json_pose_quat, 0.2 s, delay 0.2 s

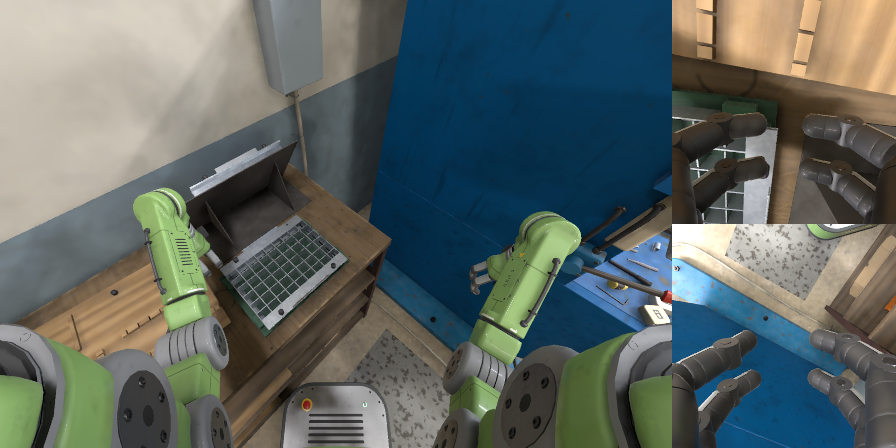R 384 -410 107, 0 0 -100, 22 97 0, 40, tips 18 -28 146, 18 28 147, -18 28 147, -18 -28 147. L 459 383 92, -1 -2 -100, 64 77 -2, 24, tips 19 20 131, 18 -20 131, -18 -20 130, -18 20 130. Base. Head 0 53. Camera 97 9 778, 60 0 -80, 0 -100 1
{"right": {"position": [0.384, -0.410, 0.107], "rotation": [0.002, -0.112, -0.994, 0.000], "gripper": 0.040, "thumb": [0.018, -0.028, 0.146], "index": [0.018, 0.028, 0.147], "middle": [-0.018, 0.028, 0.147], "ring": [-0.018, -0.028, 0.147]}, "left": {"position": [0.459, 0.383, 0.092], "rotation": [0.002, -0.338, -0.941, 0.009], "gripper": 0.024, "thumb": [0.019, 0.020, 0.131], "index": [0.018, -0.020, 0.131], "middle": [-0.018, -0.020, 0.130], "ring": [-0.018, 0.020, 0.130]}, "base": [0.000, 0.000, 0.000], "head": [0.000, 0.933]}

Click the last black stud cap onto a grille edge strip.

{"right": {"position": [0.385, -0.410, 0.107], "rotation": [0.003, -0.113, -0.994, 0.000]}, "left": {"position": [0.439, 0.485, 0.093], "rotation": [0.000, -0.451, -0.893, 0.000]}}
